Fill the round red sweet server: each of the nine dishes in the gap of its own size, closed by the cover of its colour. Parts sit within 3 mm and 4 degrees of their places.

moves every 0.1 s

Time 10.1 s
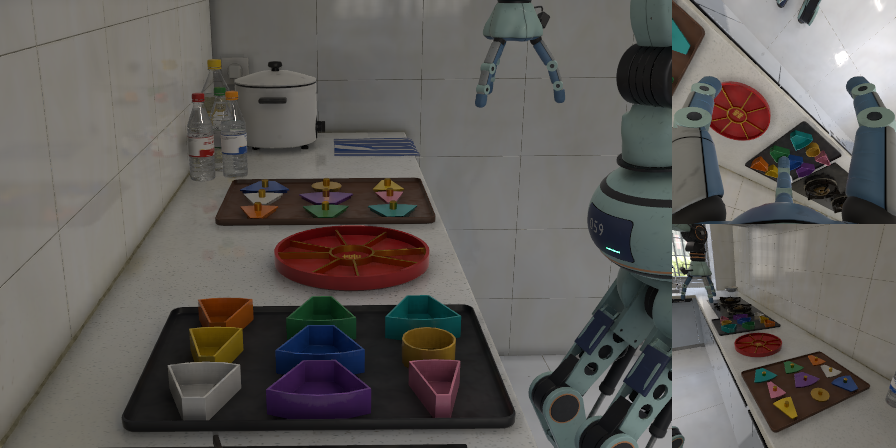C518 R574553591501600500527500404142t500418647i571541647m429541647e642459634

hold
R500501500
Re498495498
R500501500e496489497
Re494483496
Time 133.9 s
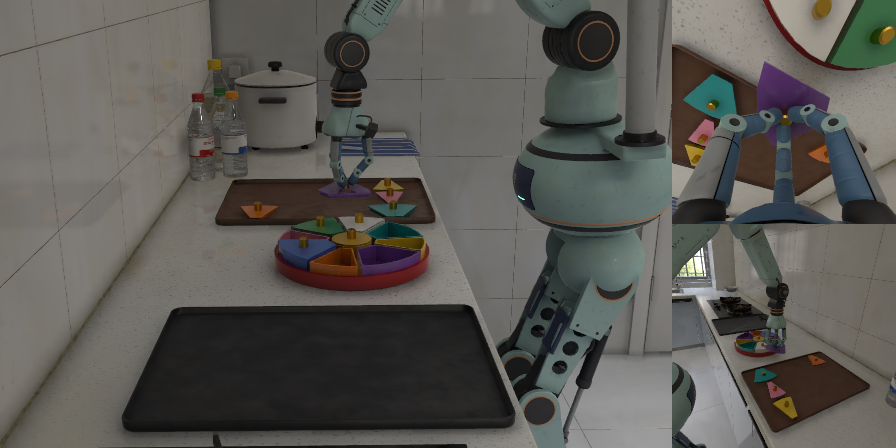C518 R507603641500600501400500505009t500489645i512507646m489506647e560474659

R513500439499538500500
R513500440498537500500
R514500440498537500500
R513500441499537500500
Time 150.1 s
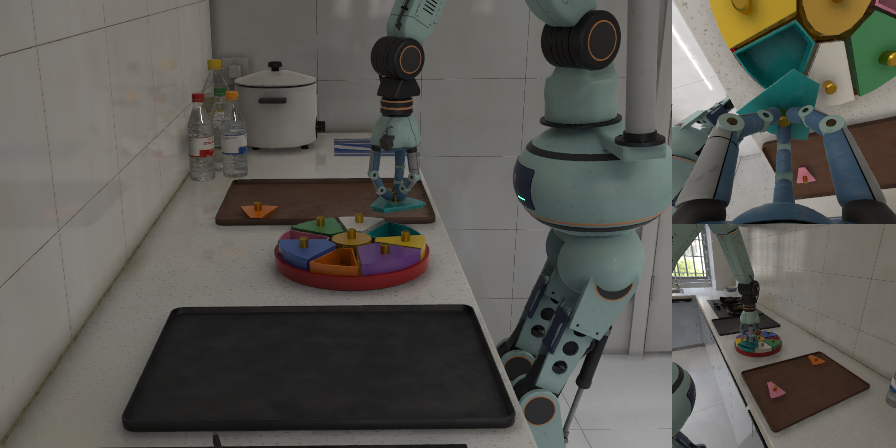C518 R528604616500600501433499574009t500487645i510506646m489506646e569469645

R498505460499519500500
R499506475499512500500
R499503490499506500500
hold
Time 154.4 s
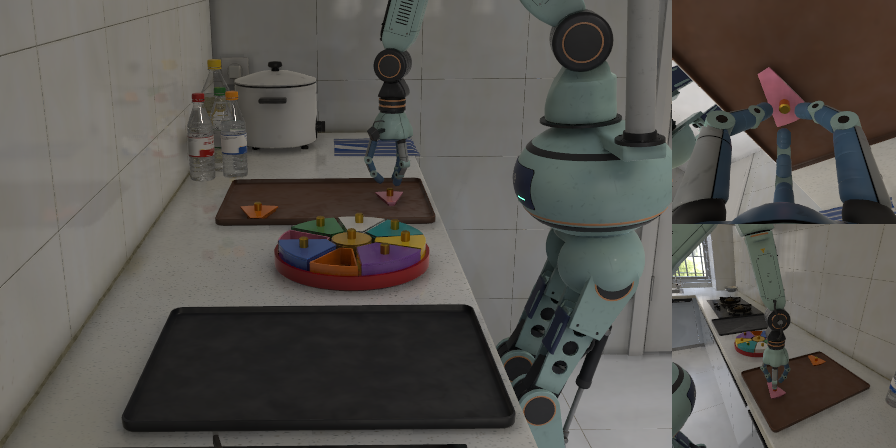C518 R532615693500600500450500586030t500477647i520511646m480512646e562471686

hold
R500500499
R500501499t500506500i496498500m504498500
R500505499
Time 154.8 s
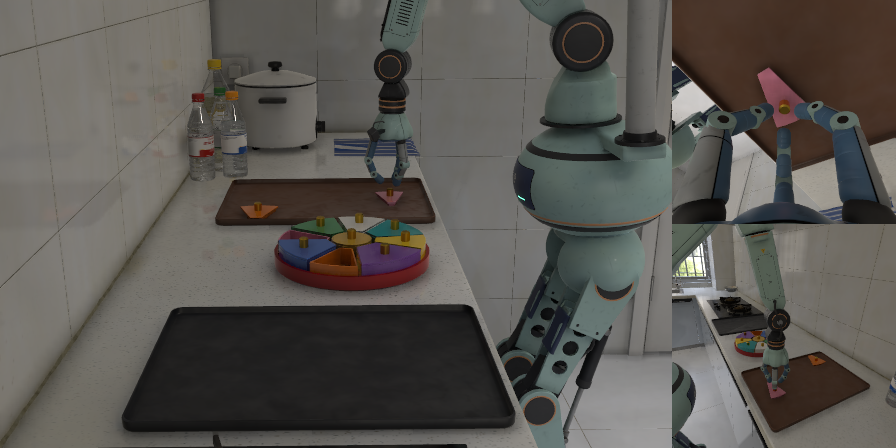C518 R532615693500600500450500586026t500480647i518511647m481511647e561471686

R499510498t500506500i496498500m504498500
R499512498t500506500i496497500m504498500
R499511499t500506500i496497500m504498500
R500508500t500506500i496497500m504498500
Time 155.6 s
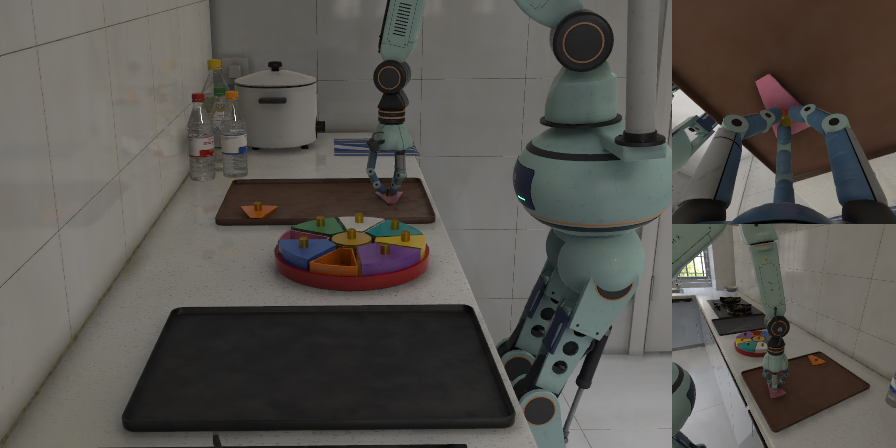C518 R531621692500600500450500586010t500490647i512507646m487508646e557475686

R500499500t500527481i467481471m533481472
R500492500i468482472
R500483499i468482473m532482473
R496471492500497500500t500525483m532482474
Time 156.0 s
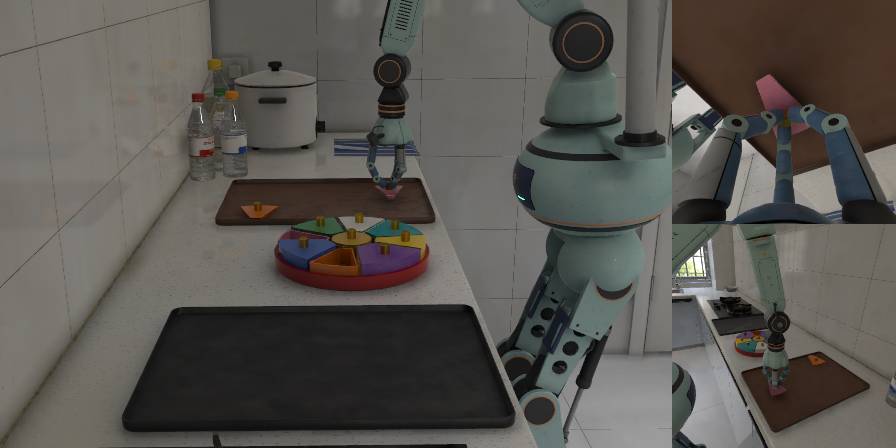C518 R531616691500600500449500586008t500491646i512507646m488508646e560473685

R491462483500493499500
R484466468500488499500
R478478455500482500500
R472489446500478500500
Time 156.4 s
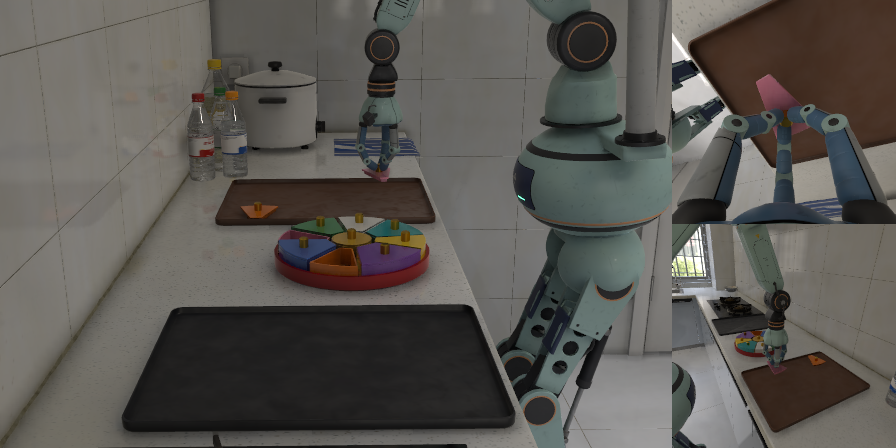C518 R523604676500600501432499573008t500491646i512507646m488508646e567465677

R470497443500477500500
R470500440499477500500
R471500441499477500500
R471500443499477500500
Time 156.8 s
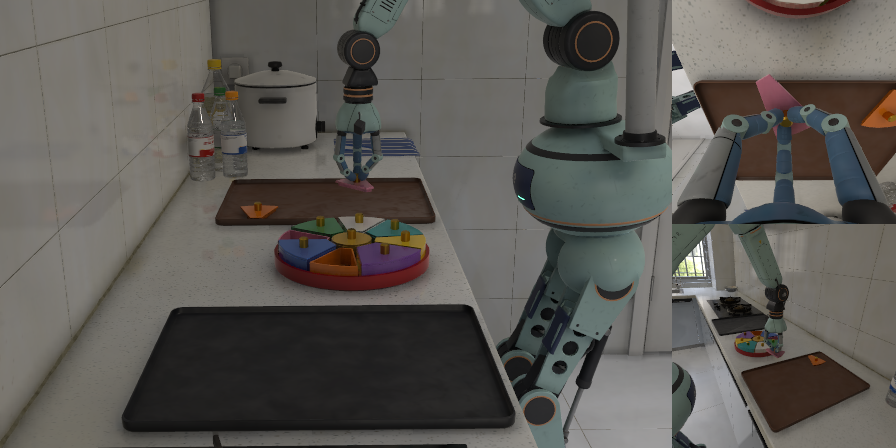C518 R510603651500600501411500546008t500491646i512507646m488508646e562470664

R470500441499476500500
R470500441499476500500
R470500442499477500500
R470500442499477501500
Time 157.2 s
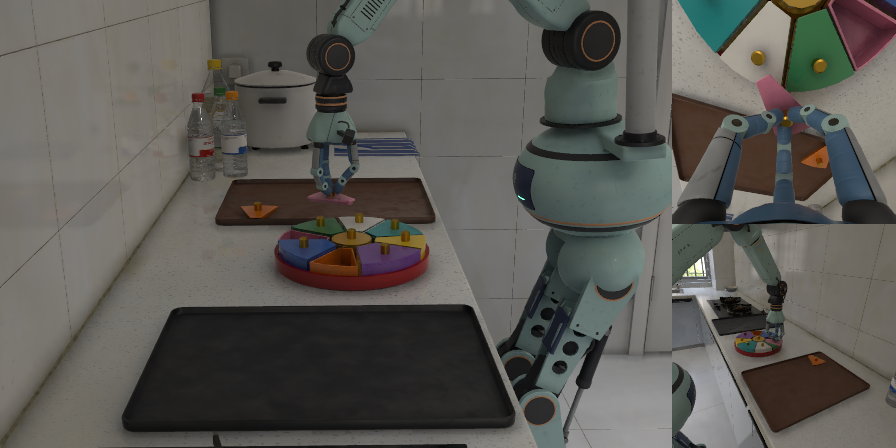C518 R497603626501600500401501512008t500491646i512507646m488508646e556479651

R471501443499477501500
R473502445500478501500
R475503451500480500500
R482504465499486500500
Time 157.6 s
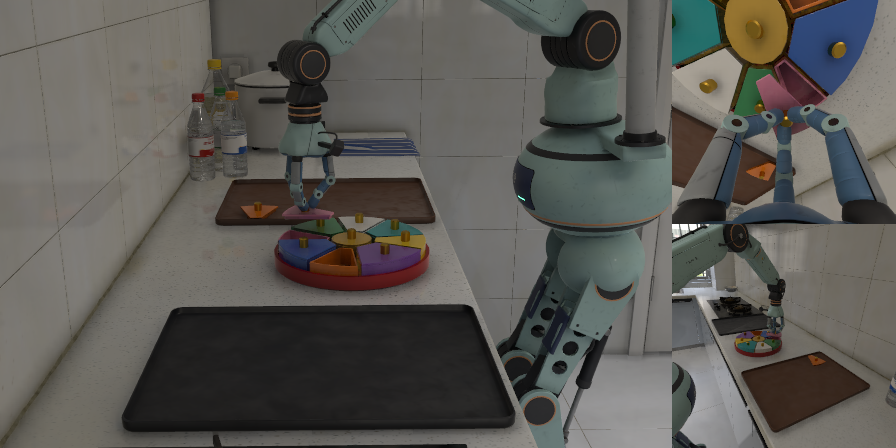C518 R486604604501600501402501481008t500491646i512507646m488508646e551493639

R489505478499491501500
R495504490499495501500
hold
hold
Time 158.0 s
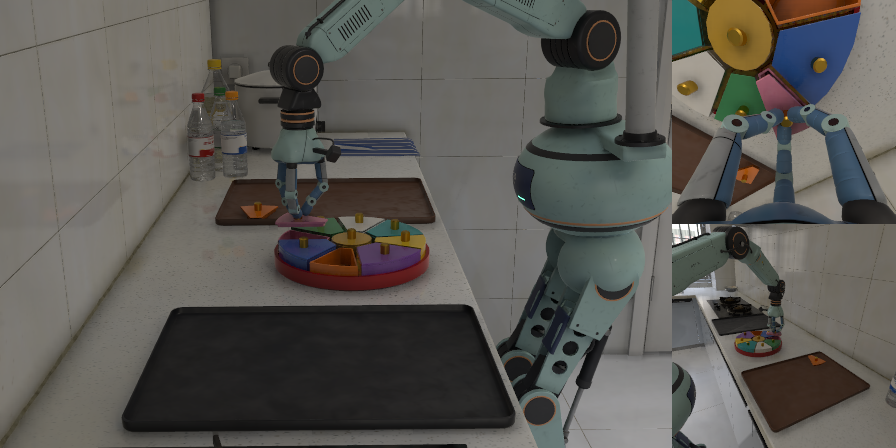C518 R484605600500600500403500475008t500491646i512507646m488508646e550499636

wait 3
Rt500524484i468483473m533482473
hold
hold
R502507501501499501500
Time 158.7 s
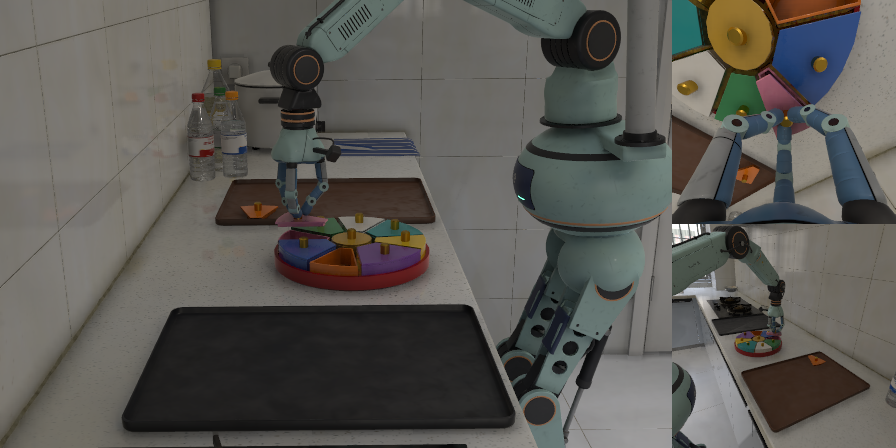C518 R484606600500600500403500475008t500491646i511507646m488508646e550499636

R503514501501498501500
R502514500
R501510500
R500507500
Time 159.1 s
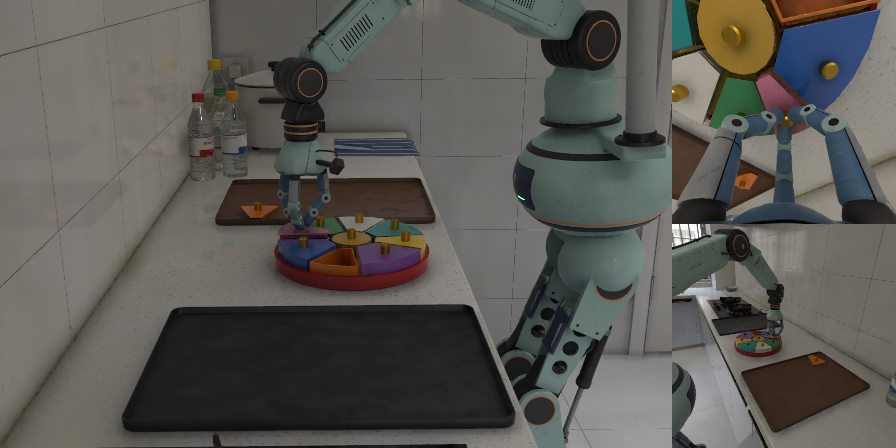C518 R485611600499600501404500473008t500491646i511507646m488508646e549501635

R500506500
R500505500
R500504500
R500502500
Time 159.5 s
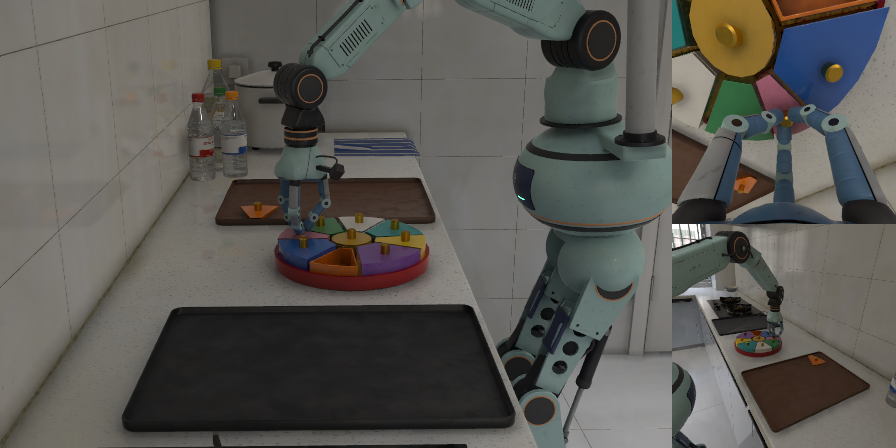C518 R485613600499600501404500473008t500491646i511507645m488508646e548502635

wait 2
Rt500513493i482491489m519490489
Rt500499500i499500500m501500500
R500500500500499500500t500498500i502501500m498501500
R500499500t500496500i503502500m497502500
R500494500t500489500i507504500m493504500
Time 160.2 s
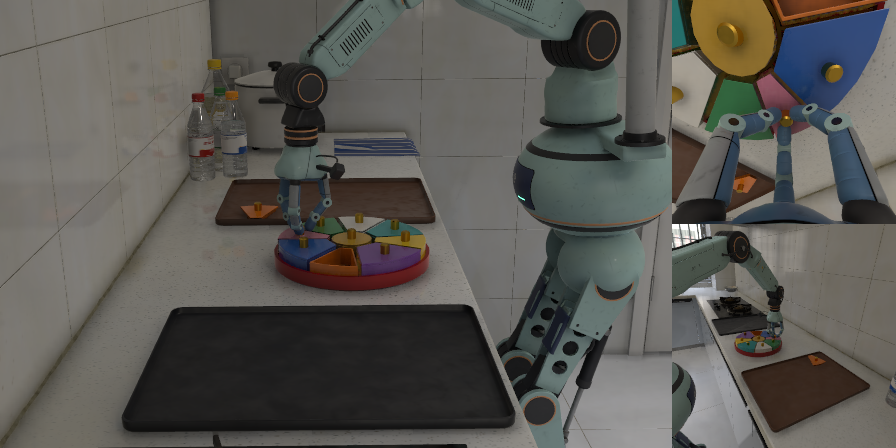C518 R485613600499600501404499472014t500488646i514508646m485509646e549502635

R499487502t500488500i508505500m492505500
R497481510500499500500t500492500i505503500m496502500
R493479520500498500500
R486486533500496500500
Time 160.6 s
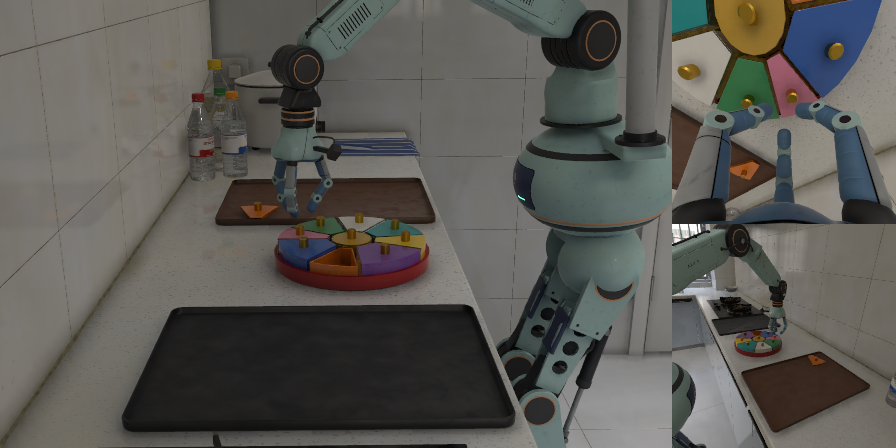C518 R483605606499600500405499470031t500477646i520512646m480512646e549497638

R481495545500495500500
R479499553500494500500
R478500556500494500500
R478500556501494499500i500500501
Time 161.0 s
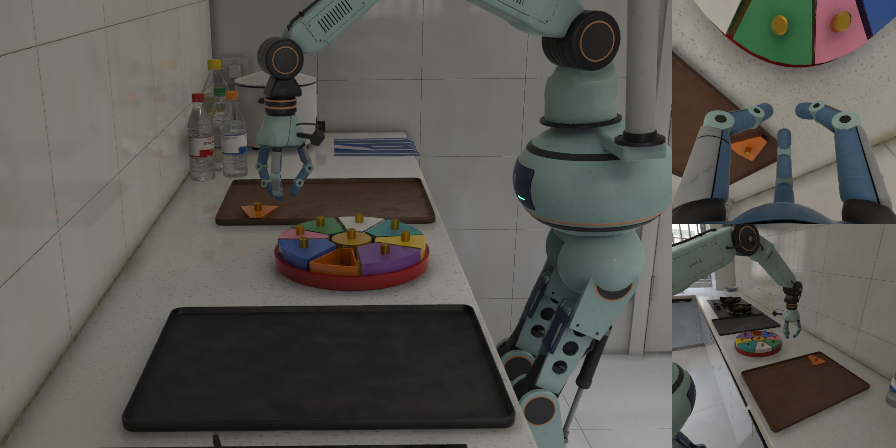C518 R473604629499600500407499462031t500477646i520512646m480512646e546496650

R478501556501494499500
R478503556500495500500
R477507556500495500500
R479517552501494500500
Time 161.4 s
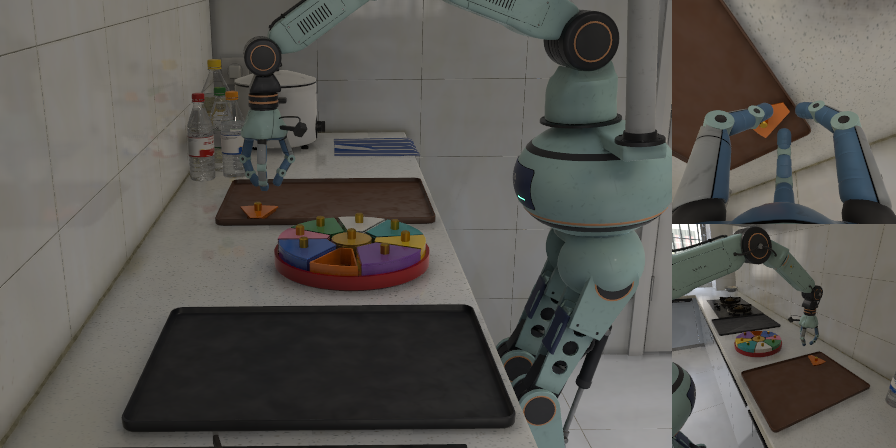C518 R464606654500600500411500454031t500477646i521512647m480512646e540501662

R482524545501495500500
R487522533500497501500
R492516519500498501500
R496508509
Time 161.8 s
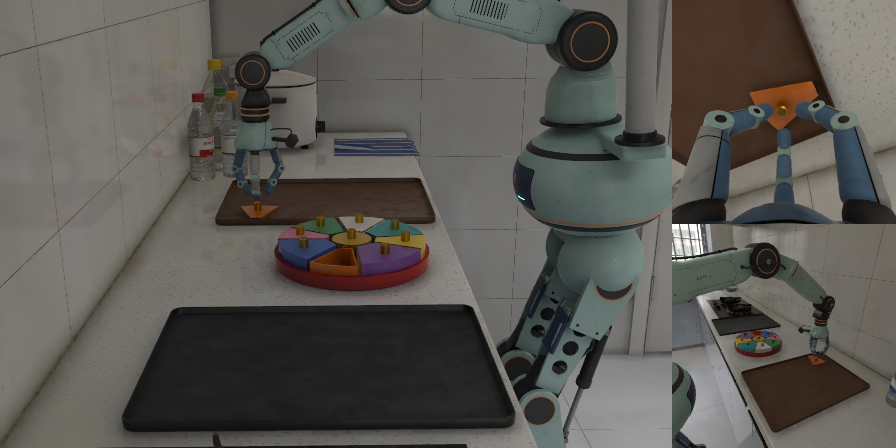C518 R459615666501600500413500450031t500477646i520512647m480512646e536512670

hold
hold
hold
R500506501t500504501i495497500m503498501
R501512502
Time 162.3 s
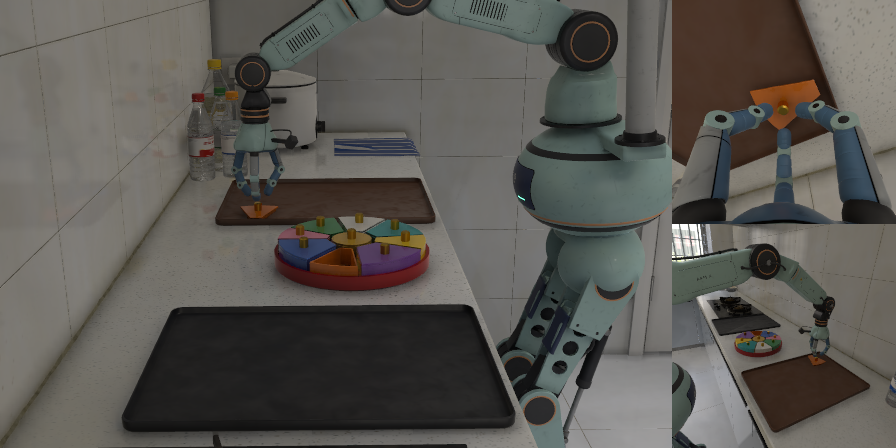C518 R459616666500600500413500450029t500478646i520512647m480512646e536513670

R501514502t500504500i495497499m504497500
R500511501t500506500i495497500m505497500
R499507500t500506500i495497500m505497500
R500505500t500505500m505497500
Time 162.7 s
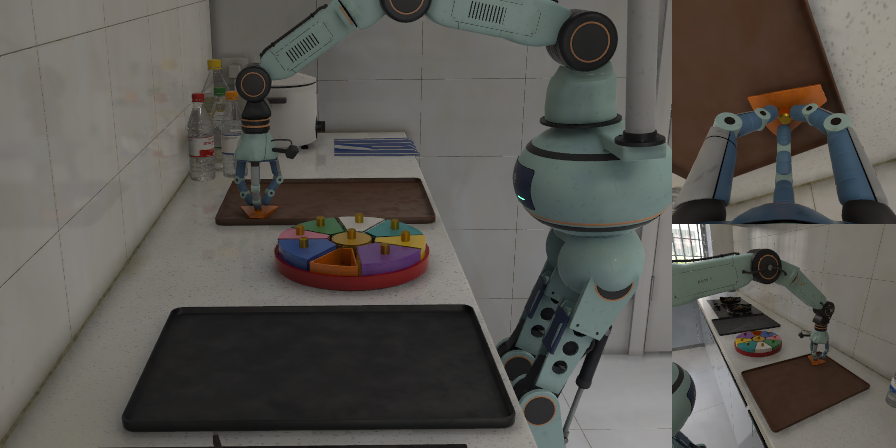C518 R459621667500600500413500450016t500485647i514508647m485508647e535516670

Rt500506500i495497500m505497500
Rt500505498i493496497m507496497
Rt500515492i480488487m520489487
R500500500t500524484i469482474m531482475
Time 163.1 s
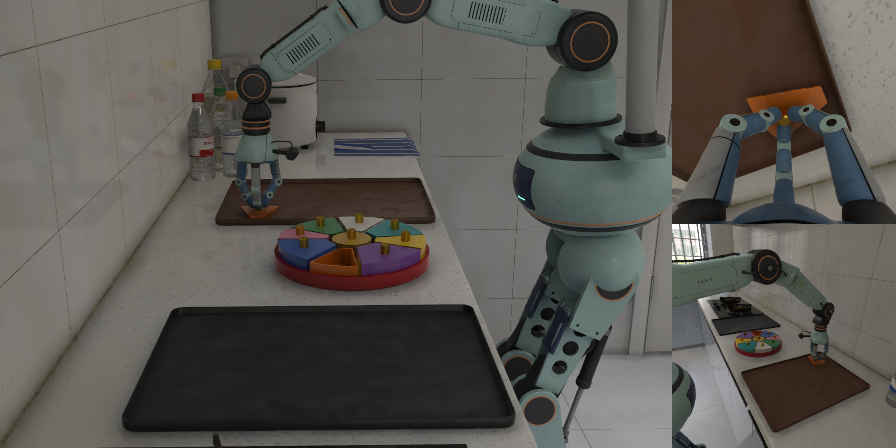C518 R459621667500600500413500450010t500488647i511506647m488507647e535516670

R500493500t500526482i466481470m533481471
R500484499500499500500
R503472493500494500500i467481471
R506462485500488500500
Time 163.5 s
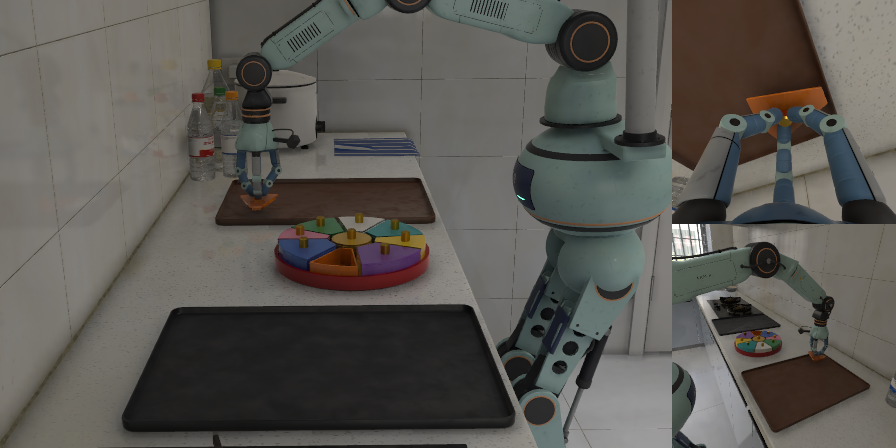C518 R459615666500600500415500447009t500489646i511507647m488507646e536511670

R513465472500477500500
R518474459500466500500
R521486451501459499500
R523495447501455499500
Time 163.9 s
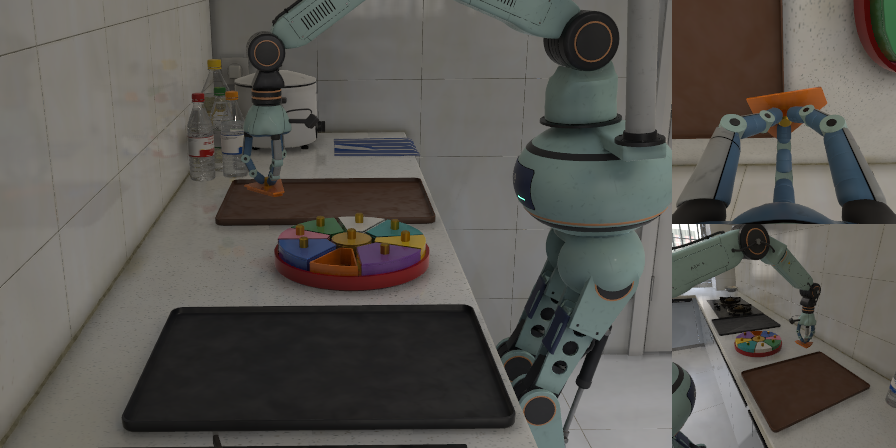C518 R466603650500600500448500414009t500489646i511506647m488507646e542499662

R524500447500454499500
R525500445500453500500
R524500447500455500500
R524500446500454499500
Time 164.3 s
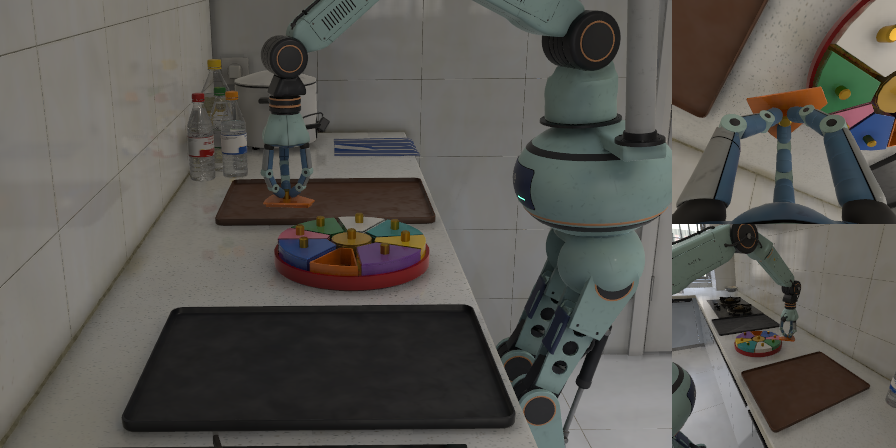C518 R478603624500600501523501403009t500489646i511506647m488507646e547494650

R523500447500454499500
R524500446500453500500
R524500447499455500500
R524499445499453500500
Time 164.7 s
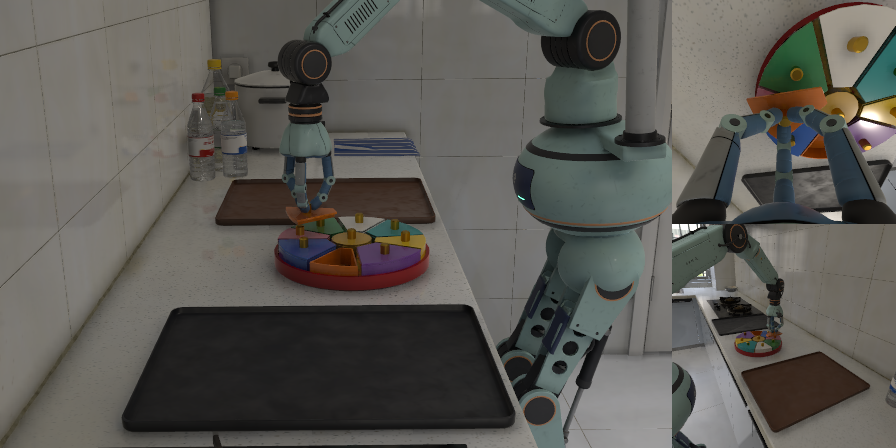C518 R488603600500600500580500441009t500489646i511506647m488507646e552494638

R523500447500454500500
R524500447500455500500
R523501450500457500500
R520503455500461500500
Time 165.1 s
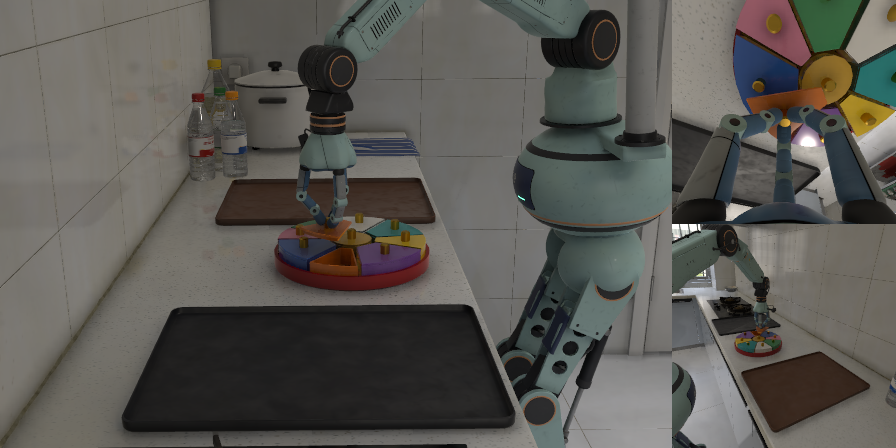C518 R498604578500600501600500503009t500489646i511506647m488507646e557497626

R514504468500472500500
R508505481499484500500
R504503491499492500500
hold
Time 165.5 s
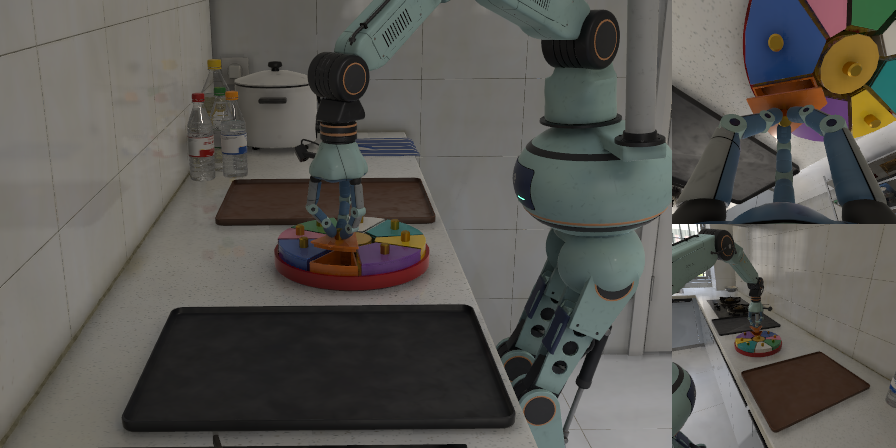C518 R501605570500600500597500525009t500489646i511506647m488507646e559500620

Rt500524484i467482470m533482471
hold
hold
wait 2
R498507500500499498500
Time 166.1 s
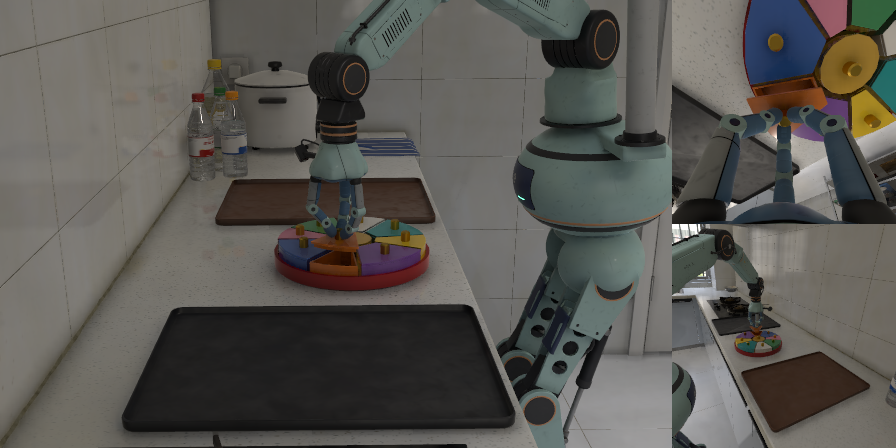C518 R501606570500600500597500525009t500489646i511507646m488507646e559500621

R496513500500497496500
R497513500
R499510500
R500507500
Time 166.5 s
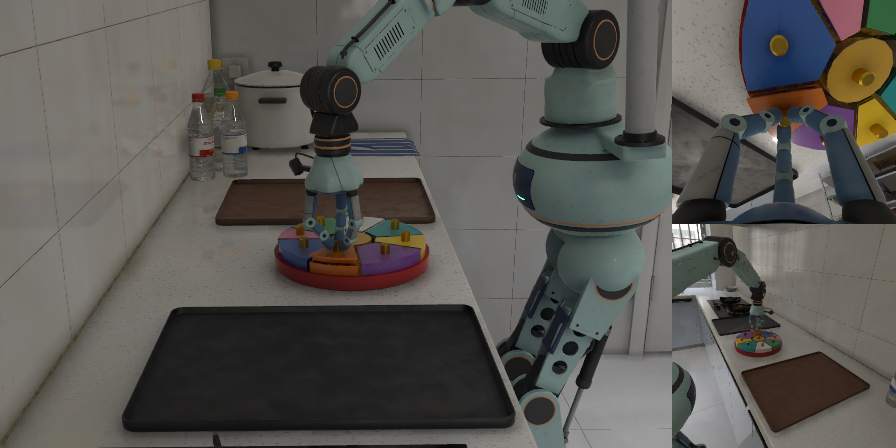C518 R500611570503600500596497528009t500489646i511507646m488507646e556506620

R500506500
R500505500
R500504500
hold
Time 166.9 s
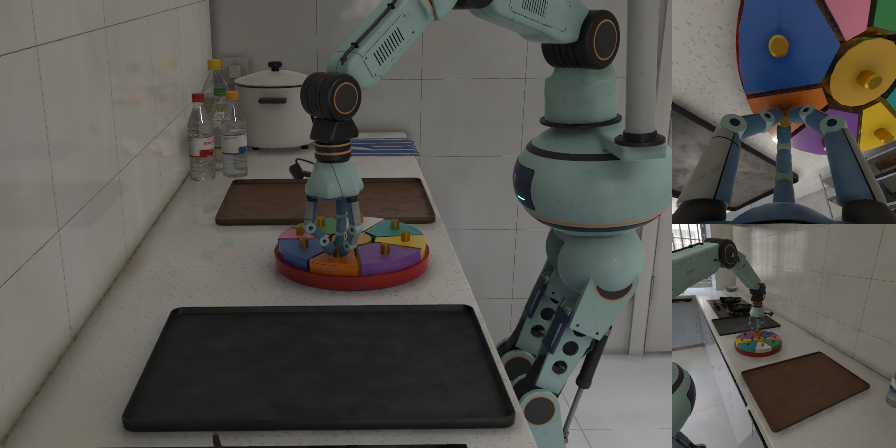C518 R500613570503600500596497528009t500489646i511507646m488507646e556507619

hold
R500500500
hold
Rt500518489i473486480m527486480
Rt500506497i490495495m510495495
R500500500500501500500t500499500i501500500m499500500
Rt500497500i502501500m498501500
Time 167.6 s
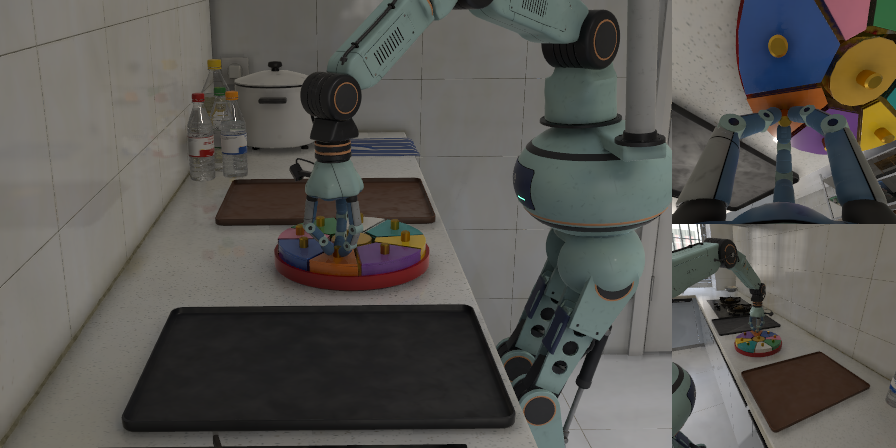C518 R500613570503600500596497527011t500488646i512507647m487507647e556507619

R500499500t500495500i504502500m496502500
R500493501t500483500i515509499m486508499
R501485502500501500500t500473500i524514499m477513499
R503473509500502500500t500479500i519511500m482510500
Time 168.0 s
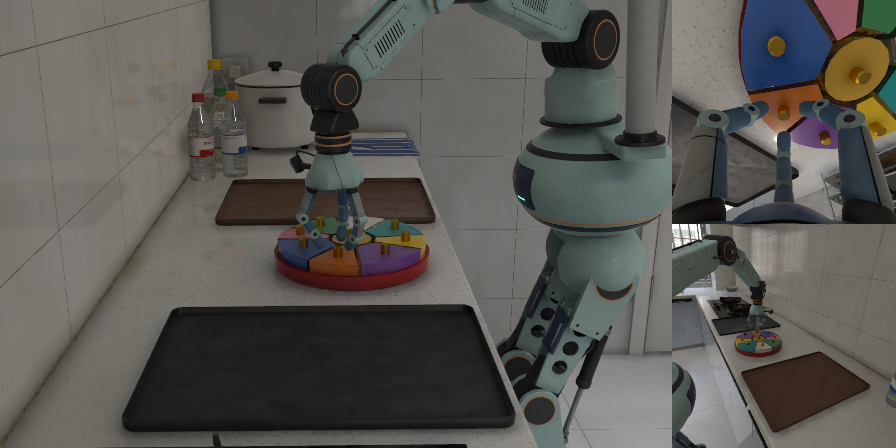C518 R500610571503600500596497526041t500471646i524514646m475514646e556505620

R507464519500503500500i511506500m490506500
R512458534500506500500
R517458546500508500500
R519463553500509500500
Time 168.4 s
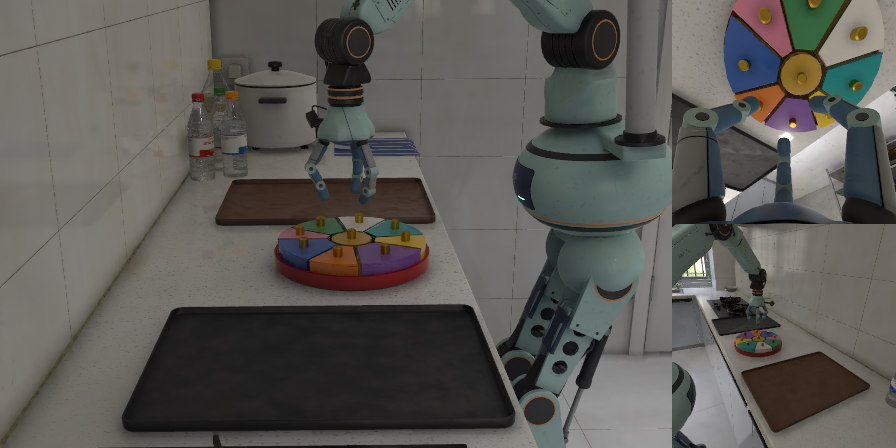C518 R506591587502600499599498517064t500460646i535520646m465520646e562485630

R520470556501509500500
R521482558501510500500
R521493557501510499500
R520498557501510499500
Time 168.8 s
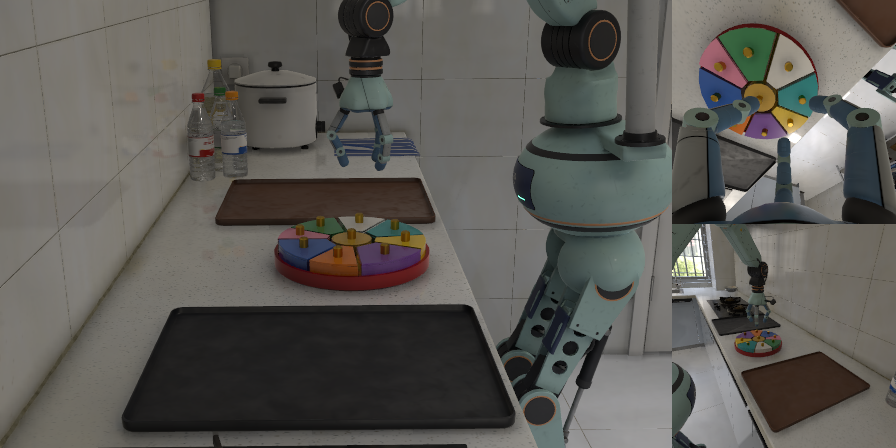C518 R514585608501600499600499504064t500460646i535520646m465520646e571468645

R520499557501510500500
R521500557501509500500
R521500557501509500500
R520500556501510500500
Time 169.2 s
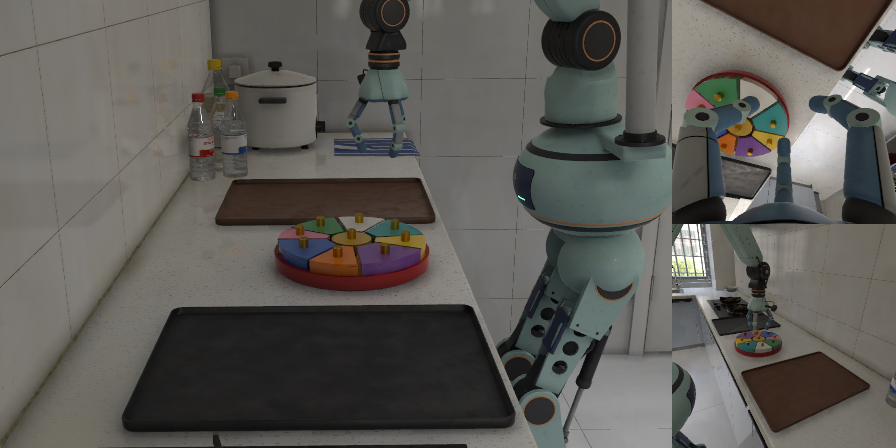C518 R525584636500600499599499487064t500460646i535520646m465520646e579459658

R520500556501510500500
R518501552502508500500
R516501545502507500500
R512500533501506500500
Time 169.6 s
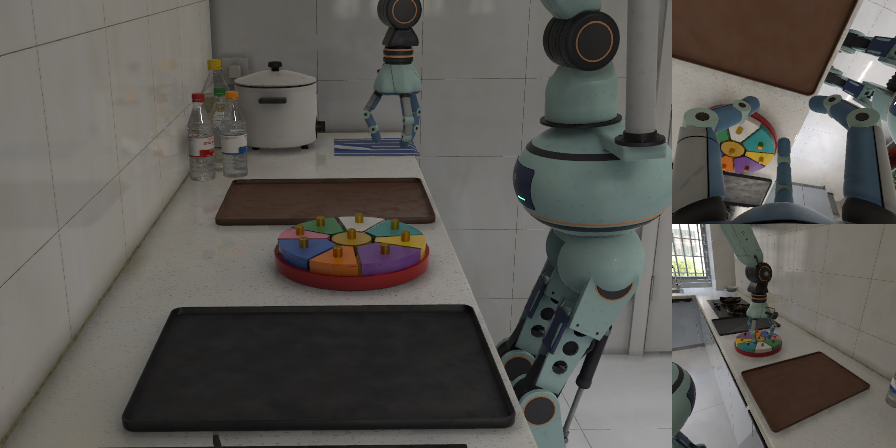C518 R532585657500600499597500475064t500460646i535520646m465520646e585454667

R507500521501504500500
R503500509
hold
hold
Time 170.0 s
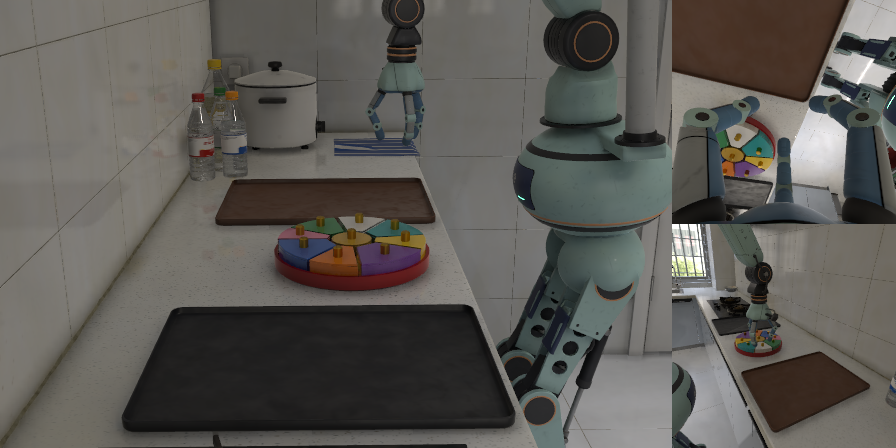C518 R534584661500600500596500473064t500460646i535520646m465520646e587453669

hold
hold
hold
hold
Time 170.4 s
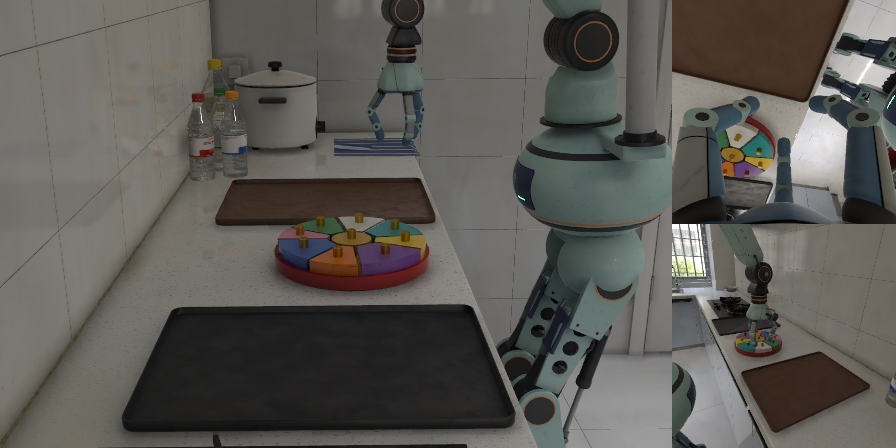C518 R534584661500600500596500473064t500460646i535520646m465520646e587453669

hold
hold
hold
hold
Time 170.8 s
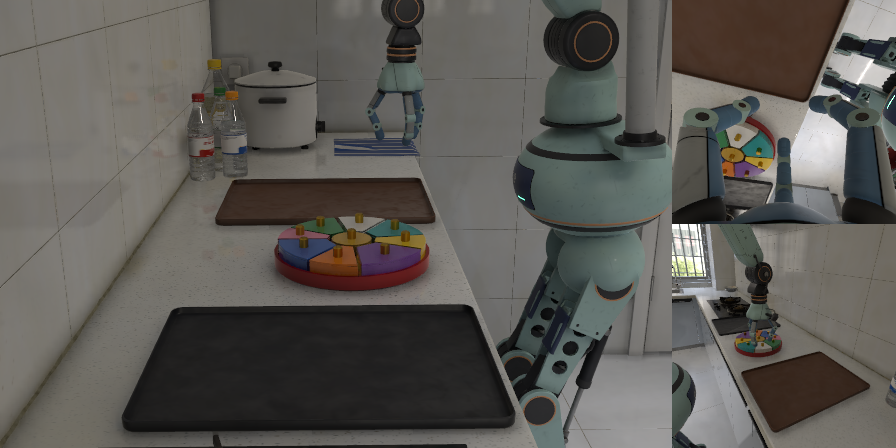C518 R534584661500600500596500473064t500460646i535520646m465520646e587453669

done
